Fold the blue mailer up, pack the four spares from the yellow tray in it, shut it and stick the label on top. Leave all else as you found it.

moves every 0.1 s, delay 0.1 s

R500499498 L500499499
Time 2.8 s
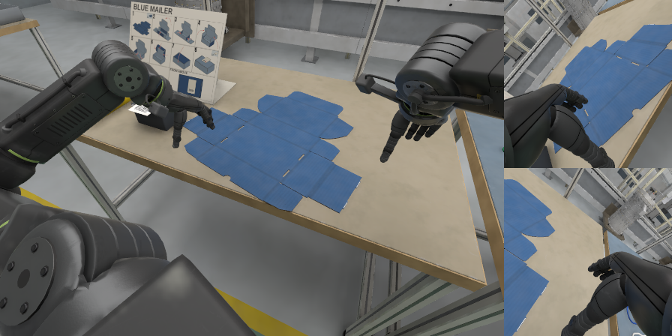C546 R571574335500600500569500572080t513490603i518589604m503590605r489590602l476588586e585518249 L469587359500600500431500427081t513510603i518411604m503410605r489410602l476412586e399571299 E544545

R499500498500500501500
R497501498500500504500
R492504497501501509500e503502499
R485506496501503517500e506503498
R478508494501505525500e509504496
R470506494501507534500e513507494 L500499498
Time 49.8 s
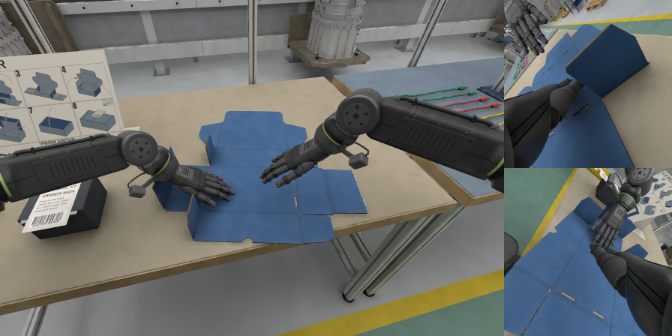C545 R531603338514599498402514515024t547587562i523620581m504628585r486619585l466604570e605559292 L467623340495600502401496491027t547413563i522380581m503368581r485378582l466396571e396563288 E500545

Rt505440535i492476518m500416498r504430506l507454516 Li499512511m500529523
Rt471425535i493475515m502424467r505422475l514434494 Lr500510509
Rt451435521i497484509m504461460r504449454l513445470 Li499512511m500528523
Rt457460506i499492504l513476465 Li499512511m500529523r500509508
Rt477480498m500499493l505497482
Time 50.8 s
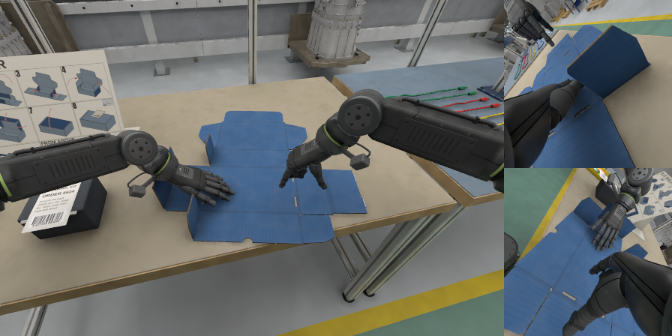C545 R532603337512599499402512516053t512495604i513584605m505537563r491533556l482533551e607559291 L467623340496600502400496491026t547413563i523380582m504369583r485380583l466396571e396563288 E500545

R529504479503511513500i500489487 Lm500530523
R525507481503509512500i500496493 Li499509509
R521512484502508510500i500497496
R518515486502507509500t498495490i500498499 Lr501507507
R516516489501506508500t499500488
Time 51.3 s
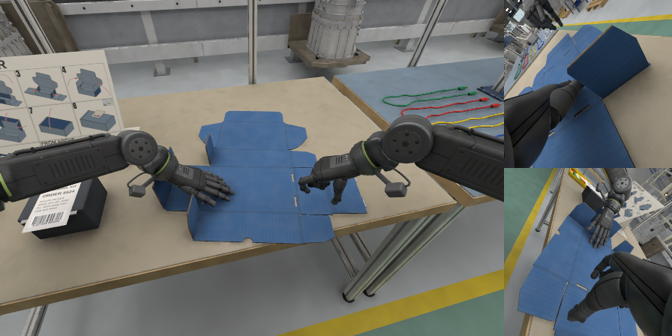C545 R541605330496600502404495528033t514508604i513570593m505537563r491533556l482533550e620562275 L467623340496600502400496491026t547413563i522380582m503369583r485379583l466396571e395563288 E500545

R511518493i500499499
R506520496500502503500t500504495 Lr500506507
R502521499t500503499i500499500
R500519501t500505501i501494499m500500499r500501499l500500499
R500514501t500501499i500500501m500499500r500501500 Lr501509509
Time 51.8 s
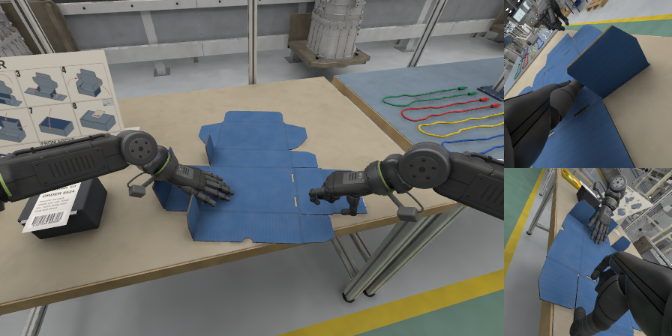C545 R545612327489599504406488533030t513510592i513568591m505537563r491533556l482533550e624565267 L467623340496600502401496491026t547413563i522380582m504369583r485379583l466396571e395563288 E500545

Ri500502500 Li499509508r501506506
Rt500499498 Lr501510509
Lr500506505
Rm500501500 Li499509508r500507506
Lr500505505
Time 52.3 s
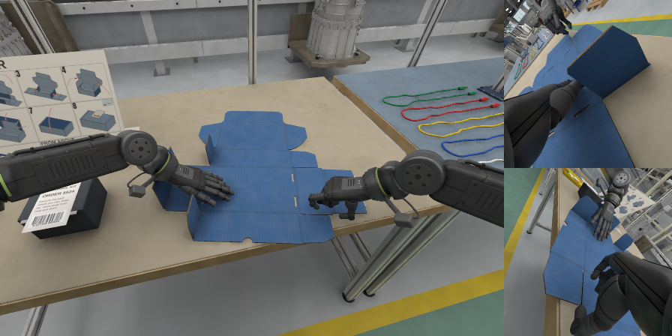C545 R546615326489599504406488533028t513511591i513568591m505536563r491534555l482533550e624566267 L467623340496600502401496491026t547413563i522380582m504369583r485379583l466396571e395563288 E500545

hold
hold
R498500501 Lr501505505
R497500501
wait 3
R498510502 Li499509509m501530523r500504504
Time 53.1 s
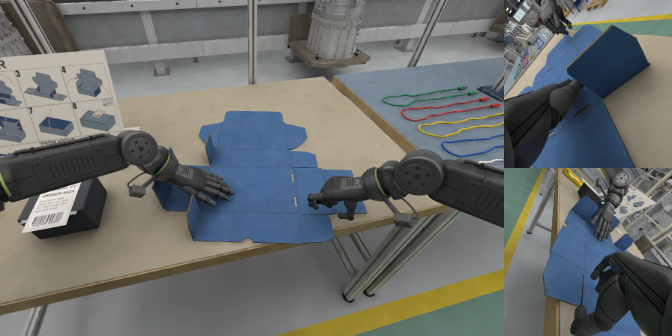C545 R545615326489599504406488533029t513511591i513568591m505537562r491534555l482533550e624566267 L467623340496600502401496491026t547413563i522380582m504369583r485379582l466396571e395563288 E500545

R497518502
R494520502
R492514502500501500500 Li499509509
R490508502
R490504502e497498507
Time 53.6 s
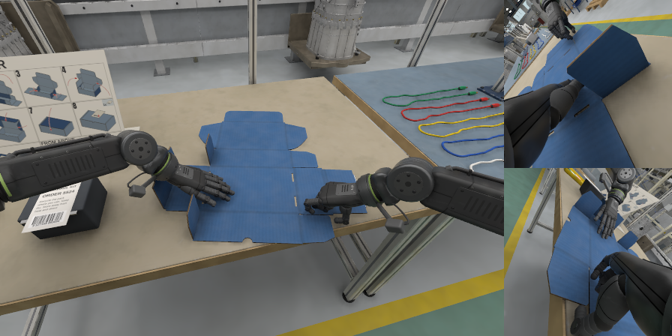C545 R544620327489599504407488533029t513511591i513568591m505537562r491534555l482533550e623568268 L467623340496600502401496491026t547413563i523380582m504369582r485379582l466396571e395563288 E500545

R490503501e497500506 Li499509508
R491502501500500501500e498498505
R492501501502500506500e501501498
R494499501504499511500t501502500e504504491 L495517499496500511500i499509509
R495497501505500515500 Li499508508m500530523
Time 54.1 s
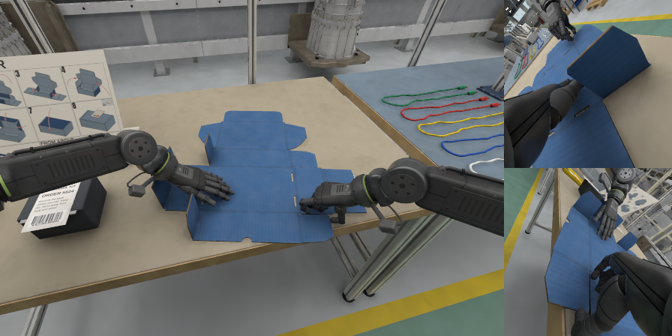C545 R541620327486599505407485534031t512508591i513568591m505537562r491534555l482533550e622567270 L467623340496600502401496490026t547413563i522380582m504369583r485379582l466396571e395563288 E500545

R496495501505500516500t502505499
R496491501505500514500
R495485502504500511500t503507498
R491480502 Lr501504505
R487479502t502508497
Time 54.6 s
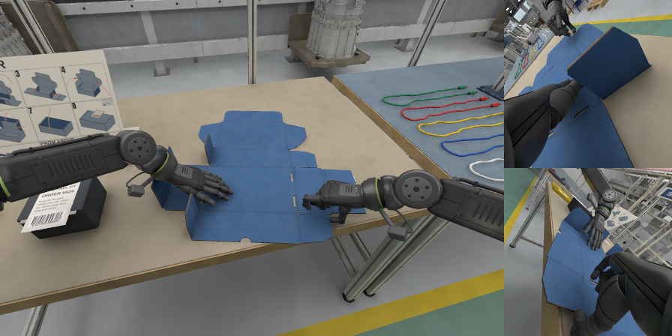C545 R540616327470595511411468532032t513508592i513568591m505537562r491534555l482533550e624569265 L466623340496600502401496491026t547413563i522380582m504369583r485379583l466396571e395563288 E500545

R482479502t502508496 Li500507507r501503504
R478481502t501508496
R477482503t500501499
R477483502t499496501 Li500506507r500502502
R473486502
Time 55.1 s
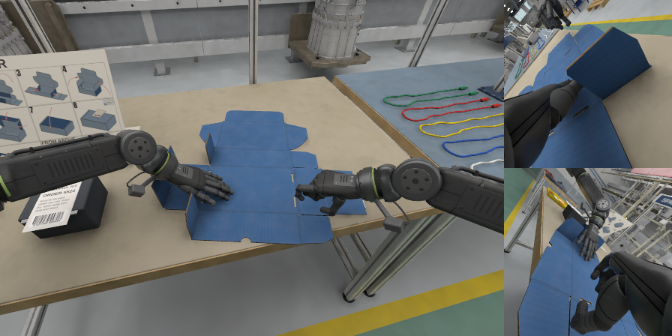C545 R534608327468594512411466531024t514515589i513568591m505537562r491534555l482533550e624567267 L467623340496600502401496490026t547413563i523380582m504369583r485379583l466396571e396563288 E500545

R469489502t499497501 Li499506506
R465494502
R463499502e483500527
R463507502e480502528
R465514502
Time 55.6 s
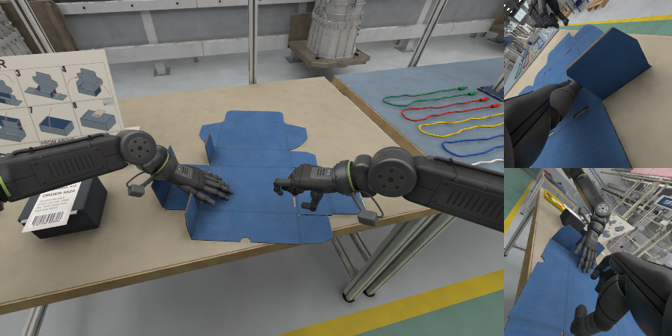C545 R522605327468594512411466531028t513511590i513568591m505537562r491534555l482533550e619567275 L467623340496600502401496490026t547413563i522380582m504369583r485379582l466396571e396563288 E500545

R469520502 L498517498
R473525502 Li500506505r501502502
R479527501
R485527501 Li500505505
R491520501 Li500506506
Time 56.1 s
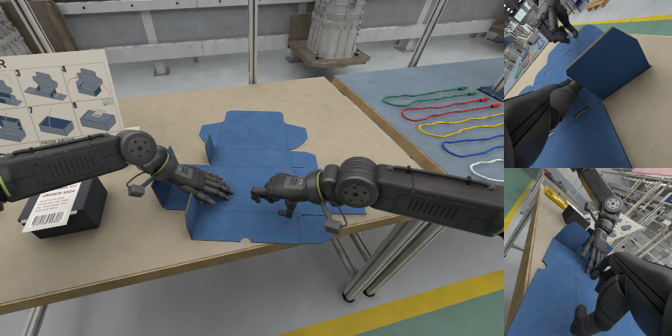C545 R511613328468594512411466531028t513511590i513568591m505537562r491534555l482533550e612571283 L467623340496600502401496490026t547413563i522380582m504369583r485379582l466396571e396563288 E500545

Li500507507
Li500506506
Li499506507
hold
Li500505506
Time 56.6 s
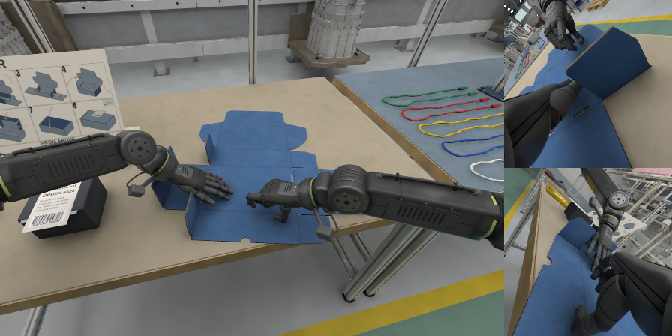C545 R509617328468594512412466531028t513511590i513568591m505537562r491534555l482533550e610574285 L467623340496600502401496490026t547413563i522380582m504369583r485378582l466396571e396563288 E500545

Lr500502502
Li500505505
R501501501 Li500506506
R502501501
Li500505505
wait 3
R501477501499500497500
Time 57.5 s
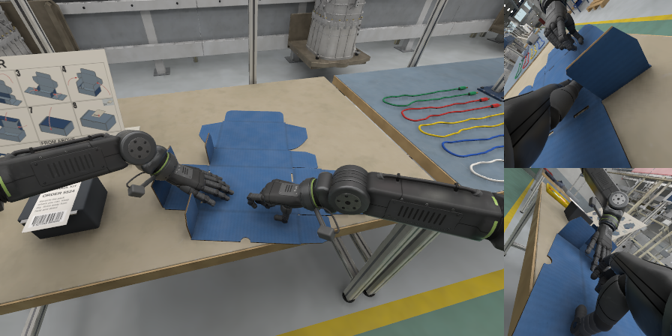C545 R510617328468594512412466531028t513511590i513568591m505537562r491534555l482533550e611574284 L467623340496600502401496490026t547413563i522380582m504369583r485378582l466396571e396563288 E500545

R505455502498500495500
R520444501497500494500
R538449500497500493500
R556466499497500494500 Li500504505
R568483498498500495500e533482457
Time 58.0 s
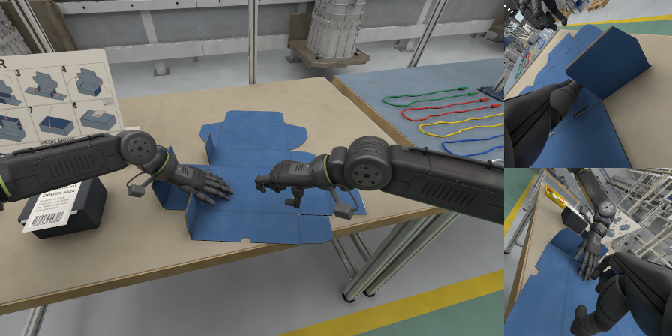C545 R517602328474596510410472533028t513511590i513568591m505537563r491534555l482533550e614566283 L467623340496600502401497490026t547413563i523380581m504369582r485378582l466396571e396563288 E500545

R572502498497500495500
R570518498497500494500 Li500504504
R555538499496500491500
R538552500496500489500 Li500504504
R521547500496500491500 Lm501529523r501502502
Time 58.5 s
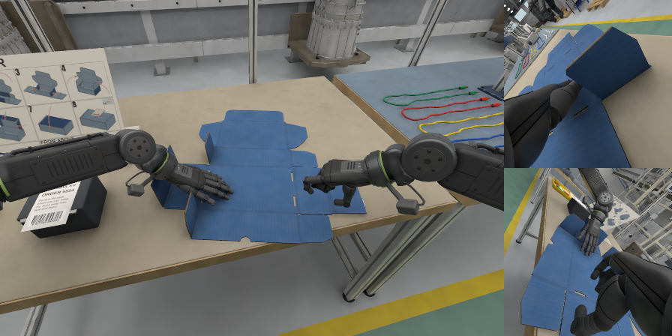C545 R541604327482598507408481534028t513511590i513568591m505537563r491534555l482533550e624562268 L467622340496600502401496490026t547413563i522380581m503369582r485378582l466396571e395563288 E500545

Li500505504
R504514501499500497500
Lm501530523r501502503
Li500505505
hold
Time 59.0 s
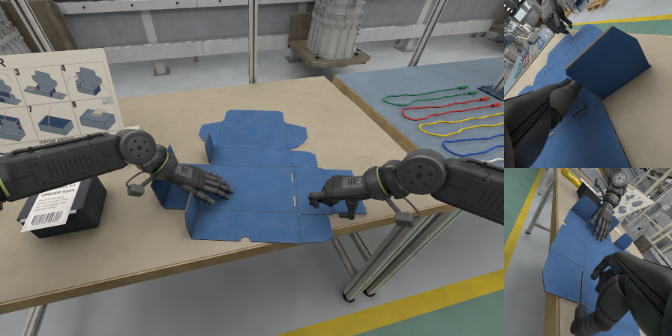C545 R546614326488599504407488534028t513511590i513568591m505537563r491534555l482533550e624564267 L467622340496600502401496490026t547413563i523380581m504368582r485378581l466396571e395563288 E500545

R500502501 Li500504505
R497510500 Lm500529523r500502502
R494518500500501500500
R491519500 Li499505506
R490514500 Lr500502503
R490508501 Li500505505
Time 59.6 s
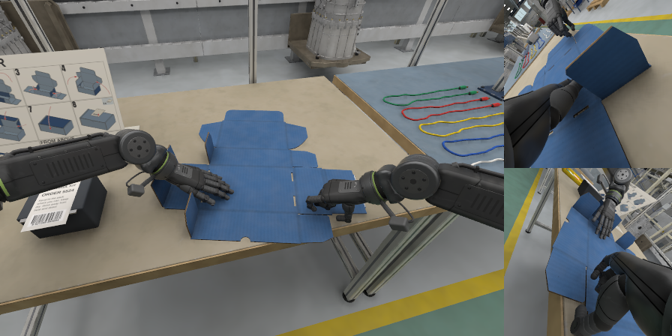C545 R544618326489599504407488535028t513511590i513568591m505537563r491534555l482533550e624566268 L467622340496600502401496490026t547413563i522379581m504368582r485378581l466396571e395563288 E500545

R490504501
R491503501 Lr500502502
R491502501500500501500 Lr501502503
R493500501501500505500 Li500505506
R495499501503500511500 Li500505506m501529523r501502501
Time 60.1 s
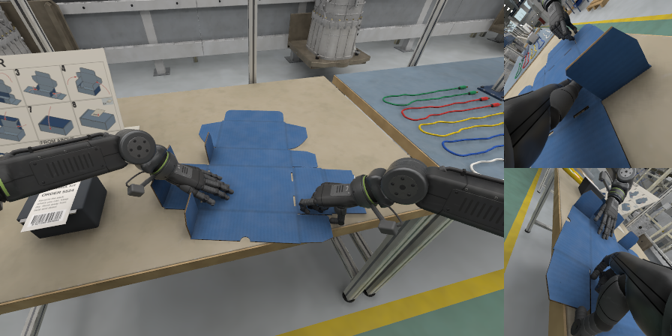C545 R541620326489599505407488535030t512510591i513568591m505537563r491534555l482533550e622567270 L467622340496600502401496490026t547413563i522380581m503369582r485378582l466396571e395563288 E500545

R497497501505500515500 Lr501502501
R497495501506500516500t502504499 Li500505505r500501501
R497490501505501514500t503505499 Lr500503502
R495485502504501511500t503505498e504498491 Li500504505
R492481502t503506497e502494497
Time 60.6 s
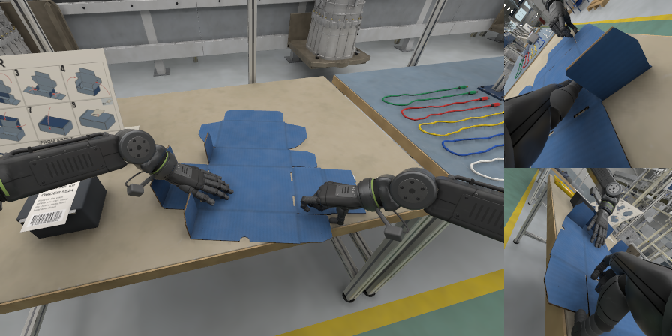C545 R540618326474596510410472533032t511507592i513568591m505537563r491534555l482533550e624568266 L466622340496600502401496490026t547413563i522380582m504369582r485378582l466396571e395563288 E500545

R487479502t503507497 Lr501502502
R482480502t503508497 Li500507507m501530523r501502503
R477481502t503508497 Li500508507
R472484503t503509497 Li500504503r501502503
R469487503 Li501503503r501503503
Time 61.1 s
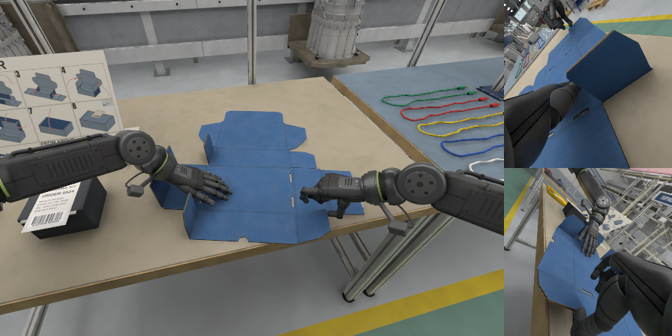C545 R537610327469594512412467533031t513509591i513568591m505537563r491534555l482533550e624566266 L466623340496600502401496490025t547413563i522381583m503370584r485380583l466396571e394563288 E500545

R464492504 Li501502502r501502503
R460498505 Li502503503
R459505505t502499500 Li502502502m503528522r501501502
R459510505t501495502 Lm503528522r501501501
R461516505t500490503
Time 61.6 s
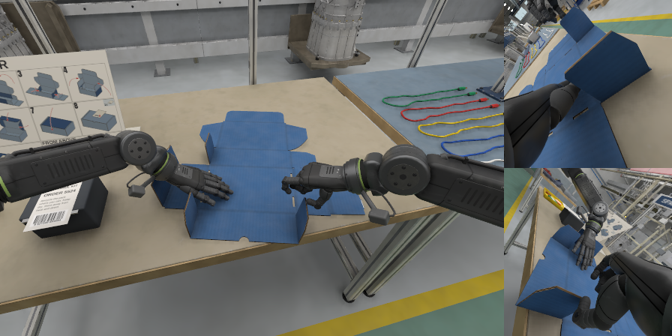C545 R526603327469594512412467533017t515522586i513568591m505537563r491534555l482533550e621565274 L467623341496600502401496489026t547413563i521380582m503369583r485379582l466396571e396563289 E500545

R464514503t500493502e481507525 Lr501501501
R469519502t499494501e481509522 Lr500502502
R474524501e481511519 Lm501530523
R480527501t499497500 Lr500502503
R485527501t499498500
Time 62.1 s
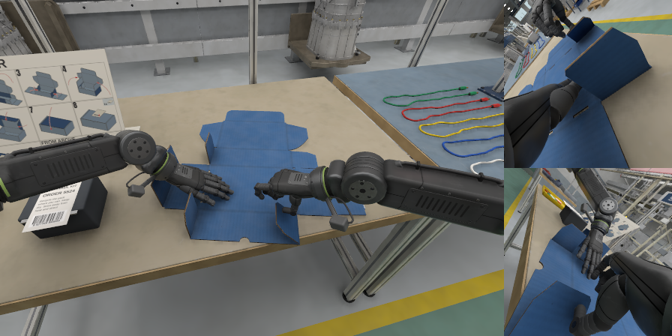C545 R513610328468594512412466533029t514511591i513568591m505537563r491534555l482533550e613569283 L467623340496600502401496490027t547413563i523379581m504368582r486378581l466396571e396563288 E500545

R491520501t499499500 Lr499503503
Lm501529523r499504504
Li500504504
Lr499502502
Rt500501500 Li501504505
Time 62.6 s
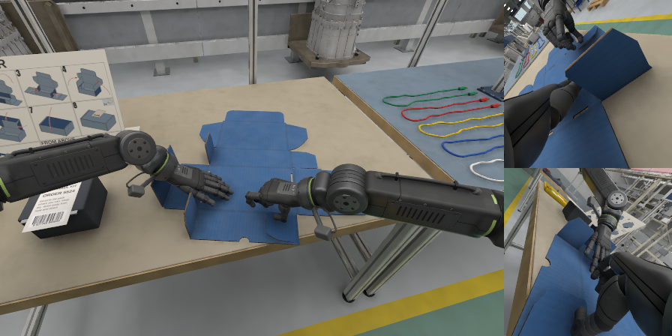C545 R509616328468594512412466533030t512510591i513568591m505537563r491534555l482533550e610573286 L467623340496600502401496490026t547413563i522380581m504369582r485378582l466396571e396563288 E500545

Li501503504
R500501503 Li501504505
R500488510499500499500t501501499
R501473519499500497500 L499515498i501504504
R505462528499500496500 L501509498i501503504r500503503
R511459533500500496500 L502501498
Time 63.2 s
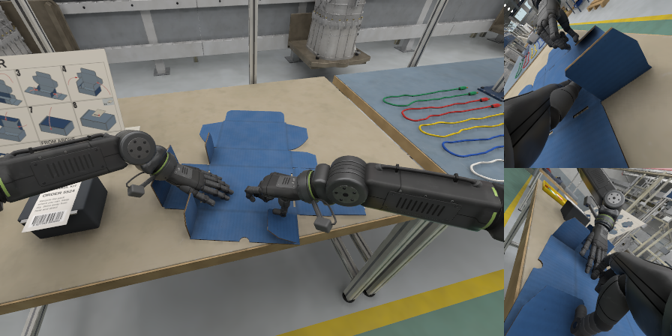C545 R509612331470595511411468534028t513511590i513568591m505537563r491534555l482533550e610571286 L467623340496600502401496490026t547413563i522379581m504369582r485378581l466396571e396563288 E500545

R517462536501500496500t500499500 L505492497
R523467538503500496500 L507483497m501529522e511482512
R529476539505500497500 L507475497i501502502r500499500
R535485539507500497500 L505471500i500497497r500498498
R539494539508500497500 L502476516i499496495m501514508
